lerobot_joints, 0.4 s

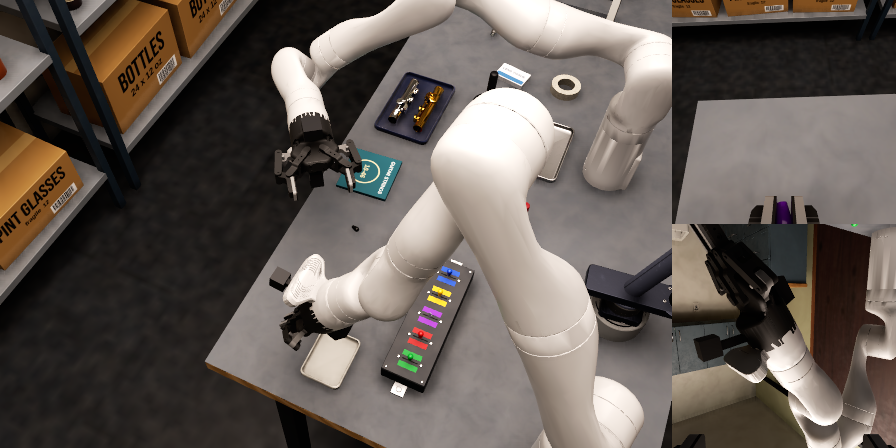R joints 12 72 2 60 -82 108 -47, 529 61 232, -50 86 8, -87 -50 0, 85. L joints 19 31 6 134 -6 -17 0, 520 241 88, 55 -5 -83, -13 -99 -2, 8. Camera 244 704 1143, 22 -53 -82, -94 -35 -2
{"right_j1.pos": 12.0, "right_j2.pos": 72.1, "right_j3.pos": 1.7, "right_j4.pos": 59.6, "right_j5.pos": -82.2, "right_j6.pos": 108.1, "right_j7.pos": -47.5, "right_grip.pos": 100, "left_j1.pos": 18.7, "left_j2.pos": 30.6, "left_j3.pos": 6.3, "left_j4.pos": 133.8, "left_j5.pos": -6.0, "left_j6.pos": -17.4, "left_j7.pos": -0.3, "left_grip.pos": 10}

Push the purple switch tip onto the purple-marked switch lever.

{"right_j1.pos": 12.0, "right_j2.pos": 72.1, "right_j3.pos": 1.7, "right_j4.pos": 59.6, "right_j5.pos": -82.2, "right_j6.pos": 108.1, "right_j7.pos": -47.5, "right_grip.pos": 100, "left_j1.pos": 4.8, "left_j2.pos": 24.5, "left_j3.pos": -10.3, "left_j4.pos": 128.8, "left_j5.pos": 8.1, "left_j6.pos": -3.2, "left_j7.pos": 3.5, "left_grip.pos": 0}
